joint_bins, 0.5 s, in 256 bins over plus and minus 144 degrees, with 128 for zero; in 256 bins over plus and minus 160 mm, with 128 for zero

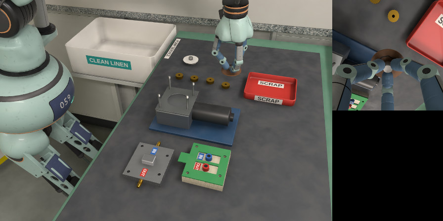R joints -5 37 75 -1 58 12, 586 55 142, 3 0 -100, 99 -10 2, 11, tips 0 -13 146, 12 7 146, -11 6 146. Torso joints 258. Base. Camera 595 -674 603, -21 73 -66, 97 23 -6

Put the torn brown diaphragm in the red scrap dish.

125 140 112 127 125 132 0 128 128 128 128 128 128 128 128 128 128 128 128 128
